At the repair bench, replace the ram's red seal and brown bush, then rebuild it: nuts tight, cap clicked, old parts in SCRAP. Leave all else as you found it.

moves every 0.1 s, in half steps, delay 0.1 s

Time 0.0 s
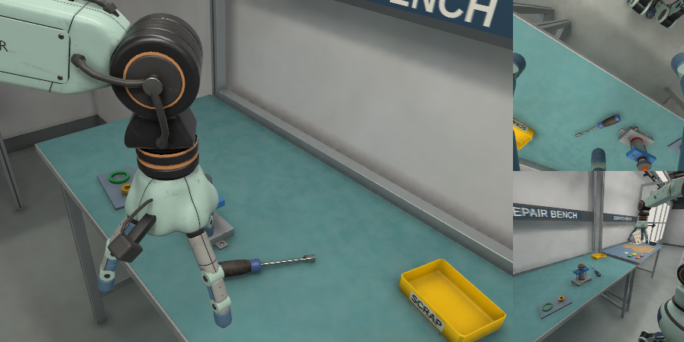C534 R483599340501600500433500575142t500418647i571541647m429541647e397527334

hold
B503499500
B512497500
B524495500
B536492500
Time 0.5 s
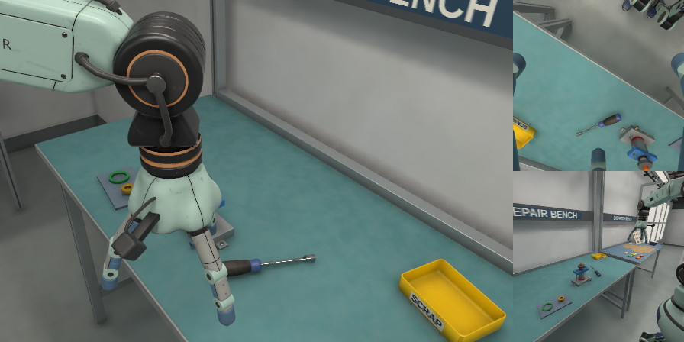C534 R485599341501600501433500575142t500418647i571541647m429541647e398527335

B545489500
B553487500
B558487500
B562486500
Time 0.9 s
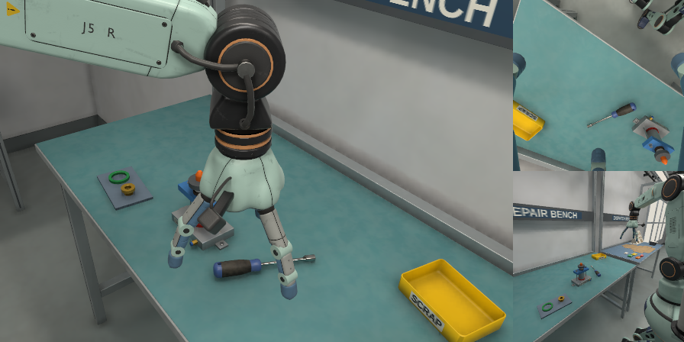C534 R502599350501600501433500575142t500418647i571541647m429541647e415527344

B564485500
B563485500
B559486500
B553488500
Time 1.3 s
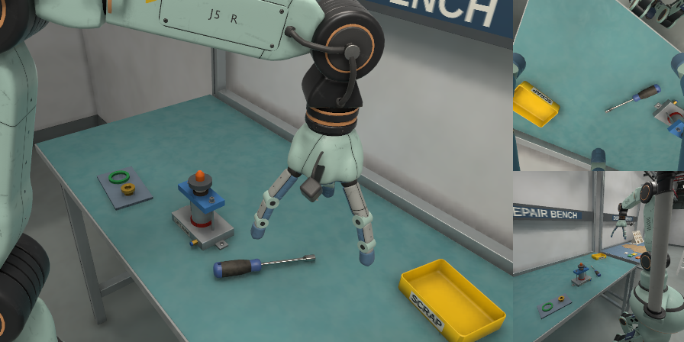C534 R527599364501600500433500575142t500418647i571541647m429541647e439527357

B545490501
B535492501
B524494500
B513497499
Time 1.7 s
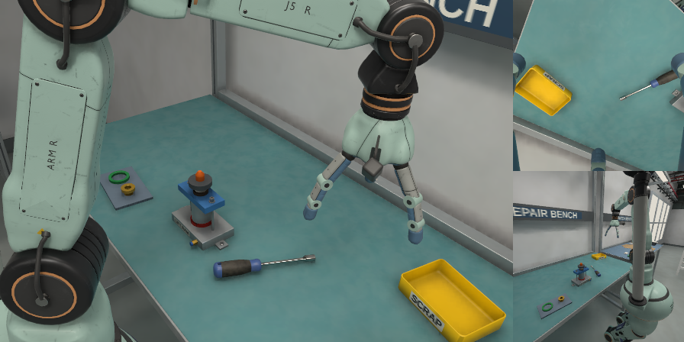C534 R545599374501600500433500574142t500418647i571541647m429541647e457527368

hold
hold
hold
hold
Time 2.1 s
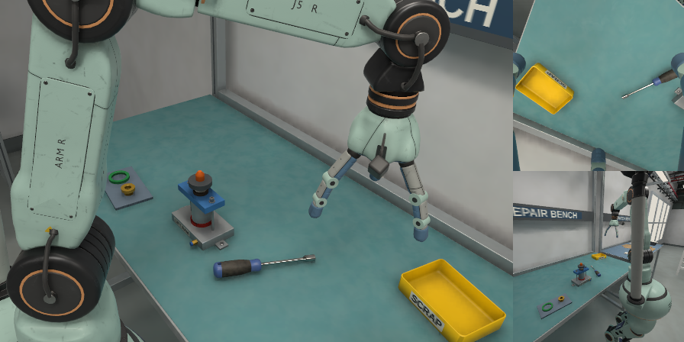C534 R547599375501600500433500575142t500418647i571541647m429541647e460527369

hold
hold
hold
R488504512500498500500t500505500i495497500m505497500
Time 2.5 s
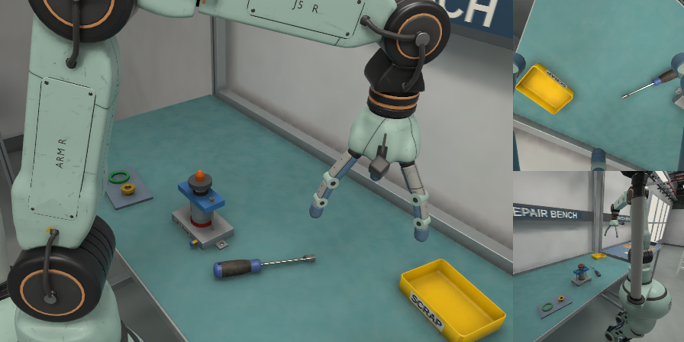C534 R547599375501600500433500575142t500418647i571541647m429541647e460527369

R478506527500494500500t500512500i490494500m510494500
R469508536500492500500t500511500i490494500m510494500
R462510541500490500500t500509499i491495499m509495499
R458514545500488500500t500506500i491495500m509495500
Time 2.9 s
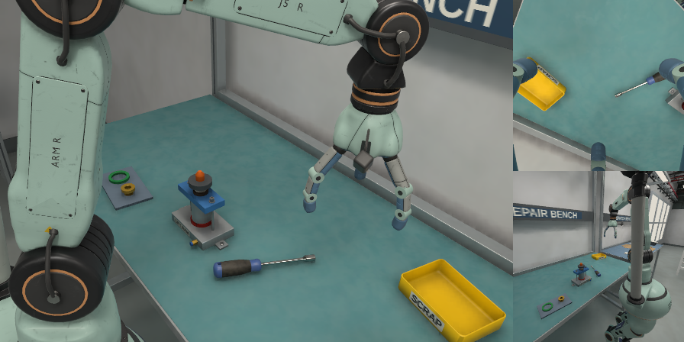C534 R543600380501600500431500572126t500429647i561535647m439535647e457526369

R454514552500484500500t500505500i490495500m510495500
R451514555500482500500t500506500i490494500m510494500
R450514556501482502500t500507500i490494500m510494500
R450516556501480502500t500508500i490494500m510494500
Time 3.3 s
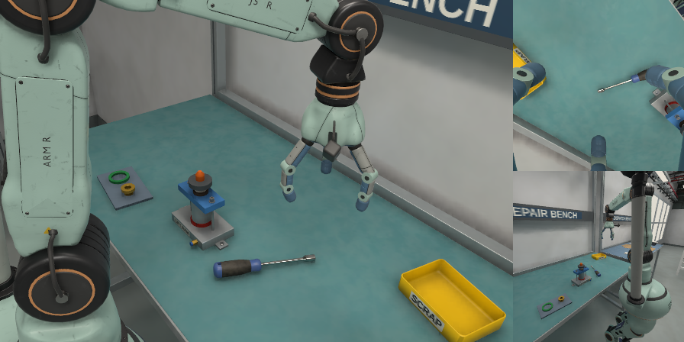C534 R533603391501600500423501564104t500436647i550529647m450529647e450525369

R450516556501478502500t500508500i490494500m510494500
R449516559501476502500t500508500i490494500m510494500
R449514559503476501500t500509500i490494500m510494500
R450514556503476501500t500509500i489494500m511494500
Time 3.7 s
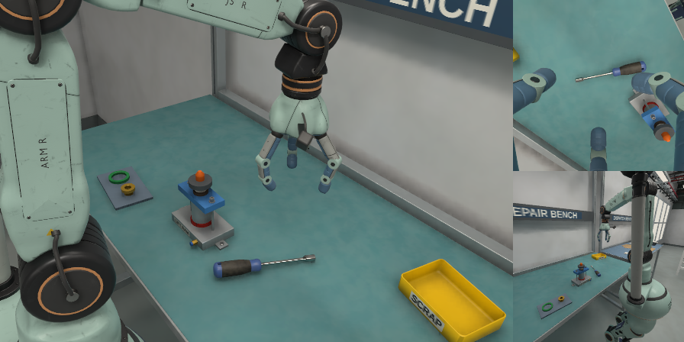C534 R520607405501600500413501548076t500448647i537521647m463521647e445525367

R450516556501474502500t500511500i495497500m505497500
R451516558500474500500t500512500i495497500m505497500
R451514558502476499500t500512500i497498500m503498500
R450514556501476502500t500502499i495497499m505497499
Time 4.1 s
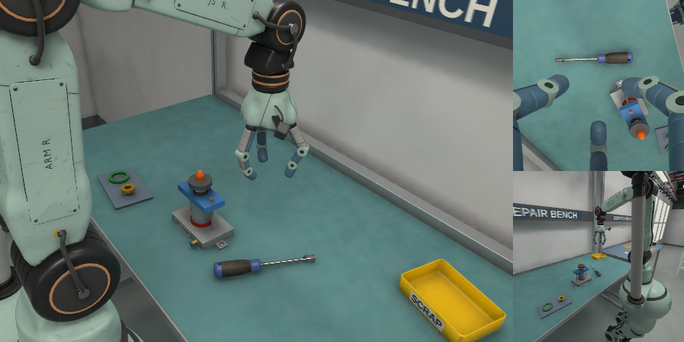C534 R511610416501600499406501533057t500459647i530517647m470517647e444525365

R450516556501474502500t500510497i485491495m515491495
R451516558501476502500t500504499i496498498m504498498
R451516558501478502500t500512498i489494496m511494496
R451516558501478502500t500498501i505503502m495503502
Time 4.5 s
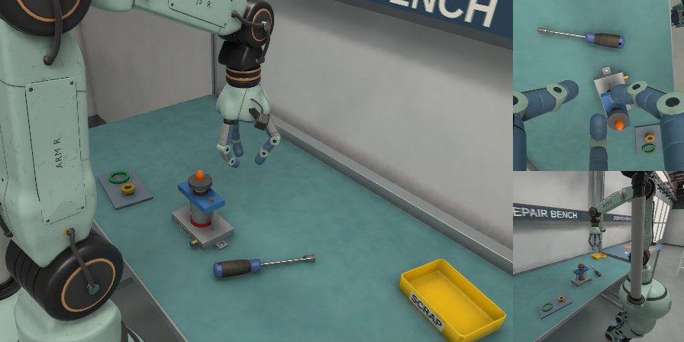C534 R500613428501600499401501515034t500469645i519511644m481511644e446525365

R451516555503478501500t500498502i508504503m492504503
R453514554503480501500t500496502
R456514551501482502500i505503501m495503501
R459512547501486502500
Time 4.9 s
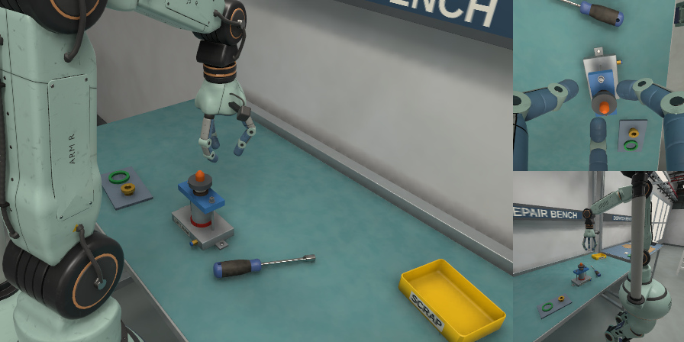C534 R488617442501600500400501498044t500469647i526514647m474514647e449525369

R461514544501488502500
R466514539503488501500
R470514535503490501500
R474516528501492502500
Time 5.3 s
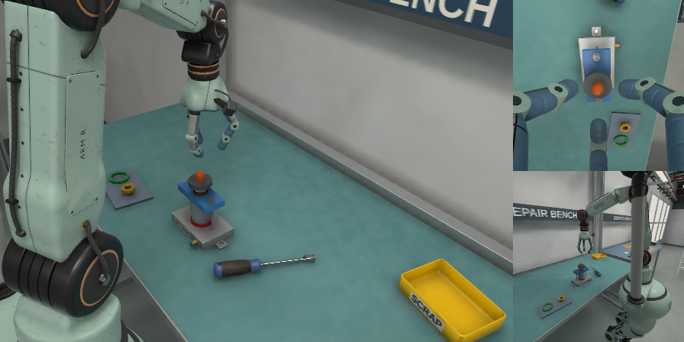C534 R479620451501600500401501488046t500469647i527515646m473515646e451526374

R480520523
R485520519500496500500
R487520513
R491520509
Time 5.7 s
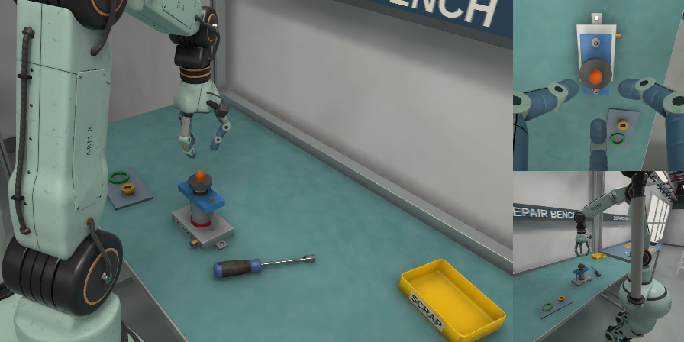C534 R475624456500600500401500484046t500469647i527515646m473515646e452527379

R496518504
hold
hold
R500500500
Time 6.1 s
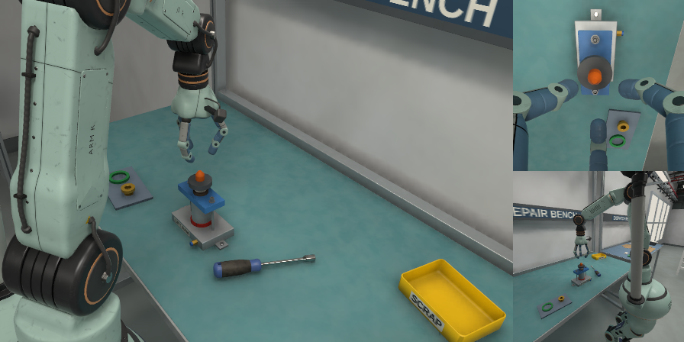C534 R474627457500600500401500484046t500469647i527515646m473515646e452528381

hold
R501504502t500504500i497498500m503498500
R502518504t500507498i492496498m508496498
R501536506t500503500i497498500m503498500
R502546508501498502500t500508498i491495497m509495497
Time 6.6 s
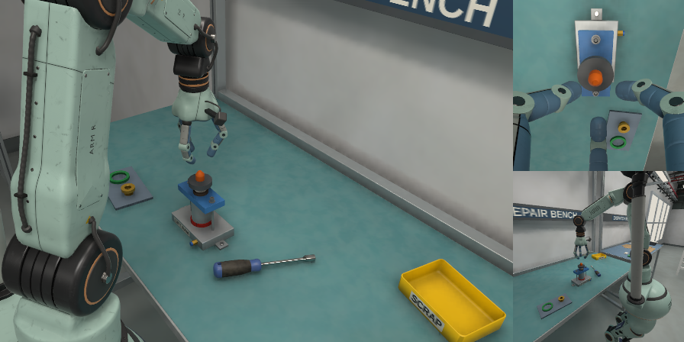C534 R474630457500600500401500484036t500474646i522513646m478513646e453528382

R501550506t500499501i502501501m498501501
R501546502
R500538500
R500530500
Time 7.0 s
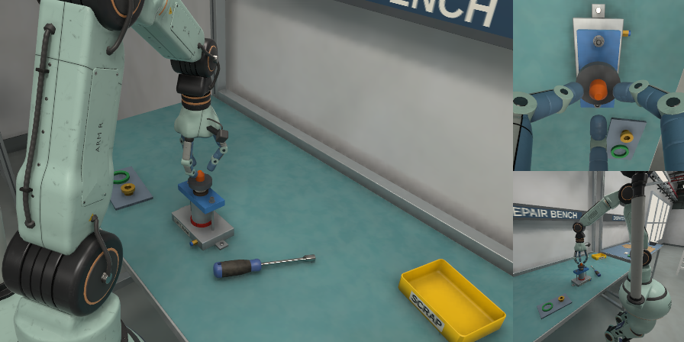C534 R475639458499600500401499483034t500475646i522512646m478512646e455530388

R500522500
R500512500
hold
hold
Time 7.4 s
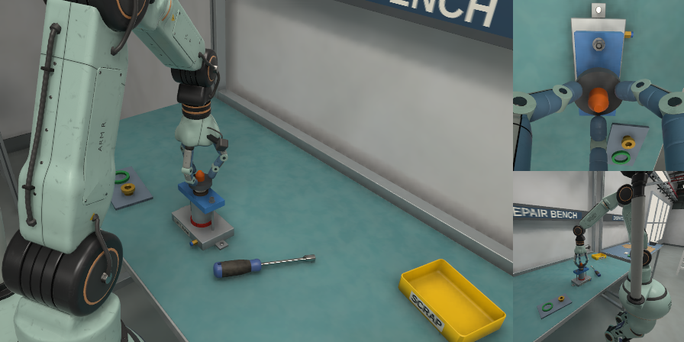C534 R475644458499600500401499483038t500473647i523513646m477513646e455531390

Rt500506500i495497500m505497500
Rt500512500i490494500m510494500
Rt500512500i490494500m510494500
Rt500506500i491495500m509495500
Rt500501500i495497500m505497500
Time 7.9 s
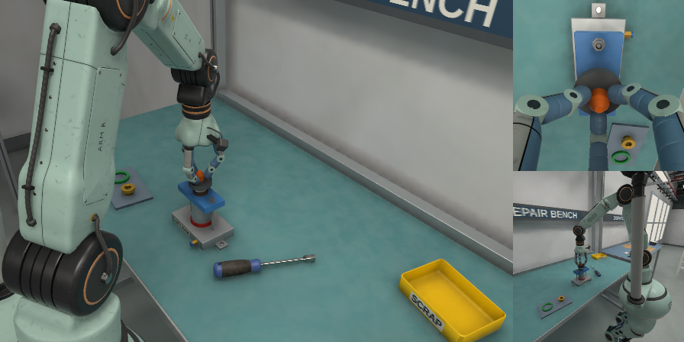C534 R475644458499600500401500483018t500484647i515509647m485508647e455531390

Rt500506497i494496496m505497497
Rt500516492i483490489m515491490
Rt500518491i481489487m518490488
R500496500t500517491i481488487m518490488
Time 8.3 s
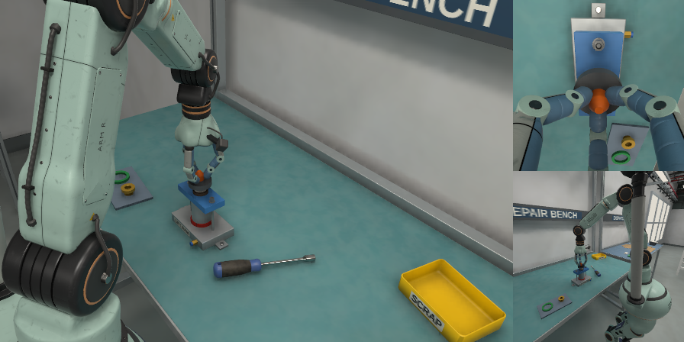C534 R475644458499600500401499483014t500485646i513508646m488507646e455531390

R500482500t500517491i480487487m519490488
R500468500i480487486
R500462500i480486486m519490487
R500460500
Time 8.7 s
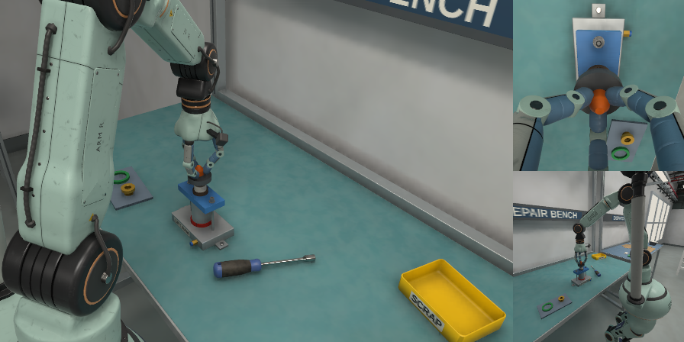C534 R475640458499600500401500483013t500486646i513508646m488506646e455530388

R500460500t500518490i478486485m520489486
R500460500t500521488i475484482m523488484
R501456502t500524486i472484479m526485480
R501458506t500524485i470483477m527485479
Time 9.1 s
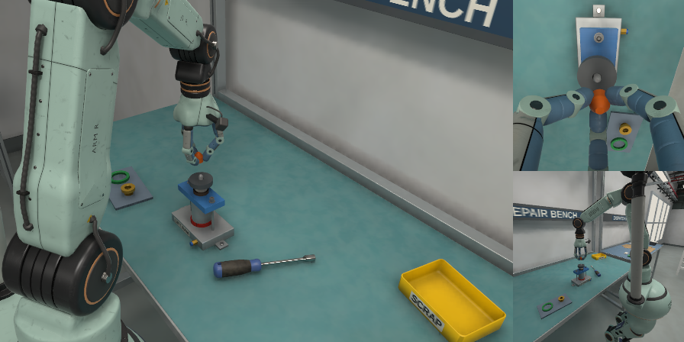C534 R475631458499600501401500483013t500486646i514508646m489506645e453529384

R507482523t500521487i473484479m525487481
R512510539t500516491i479486485m520490487
R517538552
R518554560
